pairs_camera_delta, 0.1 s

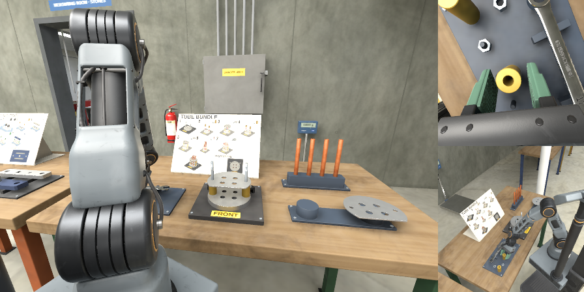R -320 163 704, -46 76 46, 43 -26 86, 44. Base. Camera 392, -1 -96 -28

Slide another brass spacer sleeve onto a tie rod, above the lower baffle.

position x=+0 y=+0 z=+0 grip=-39 | base forward=+0 left=+0 turn_left=+0.0
